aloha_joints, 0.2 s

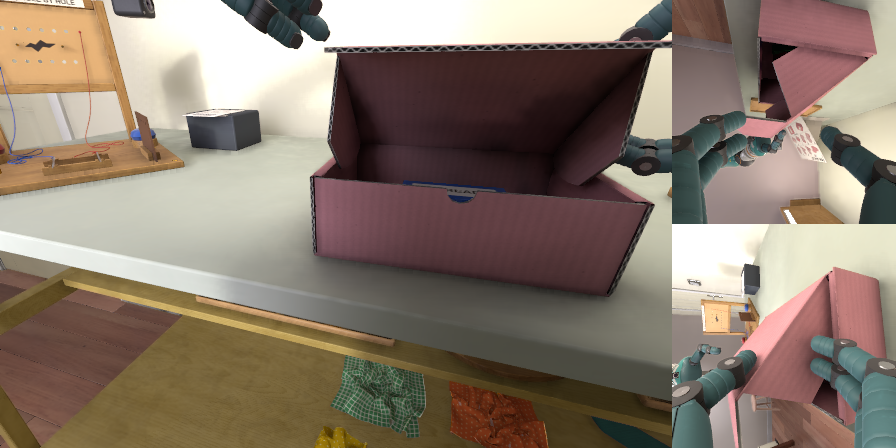R joints 61 85 -42 126 -78 20 -35, 494 -104 914, 39 83 -40, 2 -44 -90, 49, tips 0 -34 146, 12 32 146, -12 32 147. L joints 60 85 -20 123 -60 53 56, 452 136 973, 16 -79 -59, 98 18 2, 67, tips 0 43 145, 12 -42 147, -12 -42 146. Torso joints 381. Base. Head 17 25. Camera 183 27 936, 86 26 -43, 29 -96 0
[1.051, 1.487, -0.357, 2.144, -1.053, 0.931, 0.970, 0.54, 0.000, 0.043, 0.145, 0.012, -0.042, 0.147, -0.012, -0.042, 0.146, 1.070, 1.477, -0.733, 2.204, -1.359, 0.341, -0.604, 0.39, 0.000, -0.034, 0.146, 0.012, 0.032, 0.146, -0.012, 0.032, 0.147, 0.381, 0.000, 0.000, 0.000, 0.296, 0.445]

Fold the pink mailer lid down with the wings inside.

[1.285, 1.390, -0.498, 2.079, -1.104, 1.111, 1.104, 0.48, 0.000, 0.041, 0.145, 0.012, -0.041, 0.147, -0.012, -0.041, 0.146, 1.068, 1.475, -0.732, 2.203, -1.356, 0.340, -0.609, 0.37, 0.000, -0.030, 0.144, 0.012, 0.033, 0.146, -0.012, 0.032, 0.146, 0.381, 0.000, 0.000, 0.000, 0.294, 0.445]
